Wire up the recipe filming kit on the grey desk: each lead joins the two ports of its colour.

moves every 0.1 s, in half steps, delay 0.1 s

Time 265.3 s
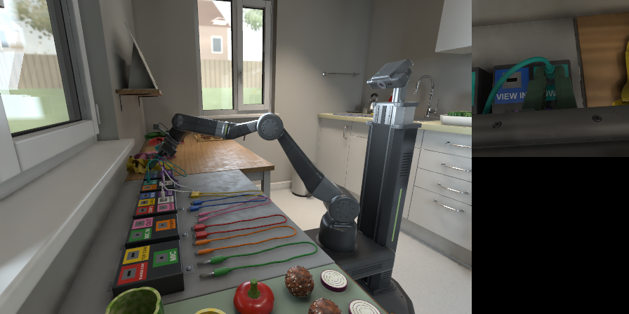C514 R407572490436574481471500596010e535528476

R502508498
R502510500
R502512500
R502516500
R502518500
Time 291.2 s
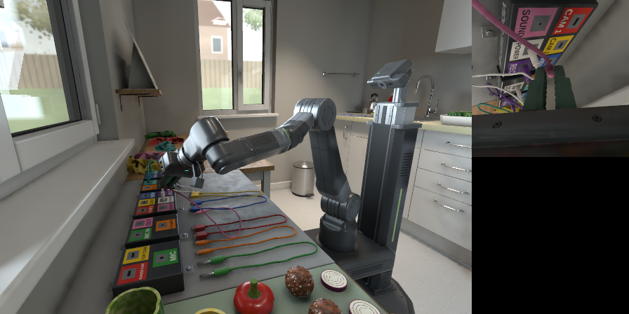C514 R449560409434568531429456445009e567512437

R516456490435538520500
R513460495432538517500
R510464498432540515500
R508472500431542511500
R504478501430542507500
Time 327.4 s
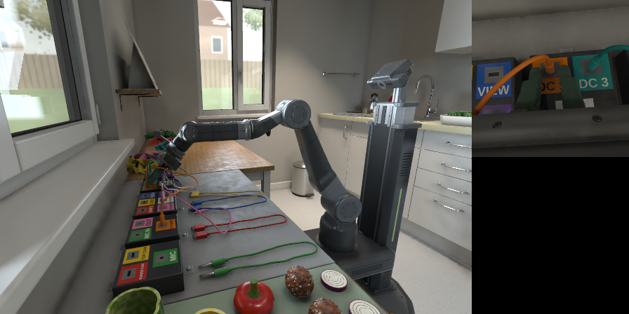C514 R423572447435574481471500596021e552515458

R582418519
R599416521502496498500
R609424519508482492500
R607442513517468486500
R601456504523456483500
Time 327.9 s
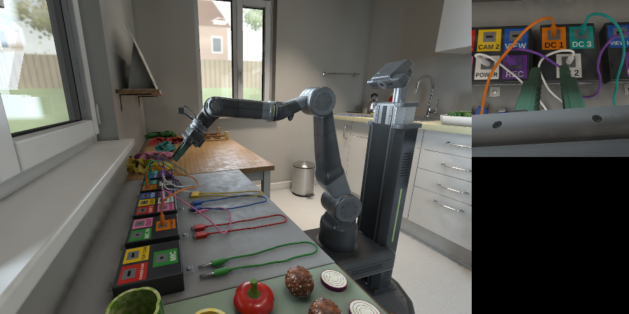C514 R450551453441578478460495591021e578503464

R597466495525450482500
R588478479526444480500
R579490460528440479500
R567502440529440481500
R556512428527442482500
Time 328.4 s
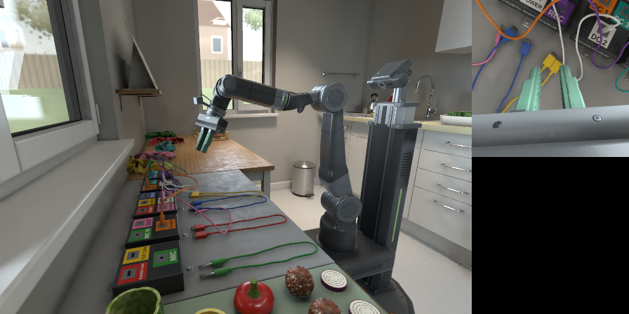C514 R473546445467591476419486557021e584502463

R548522418527442482500
R542530413525442484500
R543536415524444487500
R546542420524446487500
R550550430524446487500
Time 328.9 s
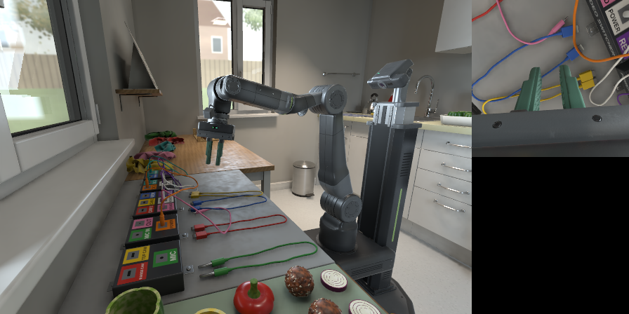C514 R484553426488598486401490511021e580503457

R552560439522448487500
R546566457516460490500
R535570474511474494500
R520556489503488497500
R507536496500496498500
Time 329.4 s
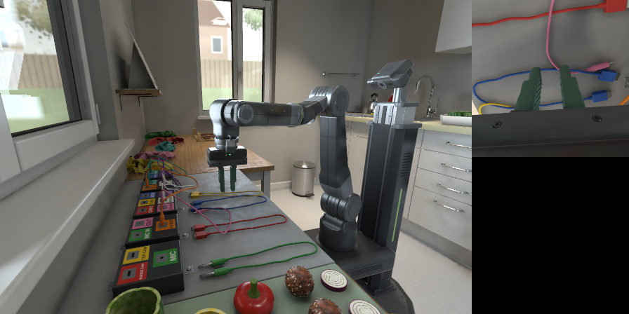C514 R495572413500600500404500473021e580504450

R502516502
hold
hold
hold
R500506500
R502516500
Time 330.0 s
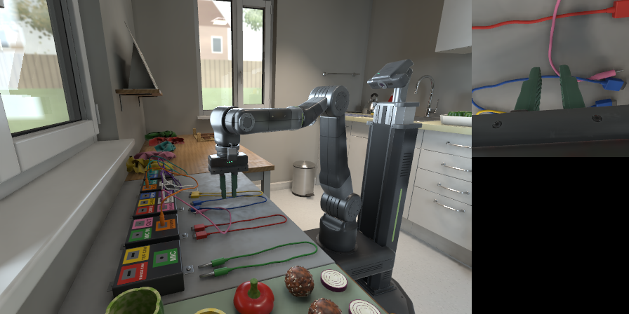C514 R495574413500600500404500473021e580504450

R502530502
R500542502500498500500
R500550500
R502548500
R502536502
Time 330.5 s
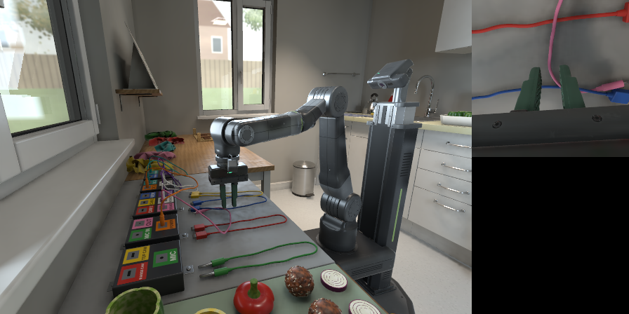C514 R495583413500600500404500472021e578505449

R500522502
R500508502500498502500
R502500500500498502479
R502498500500500500500
hold
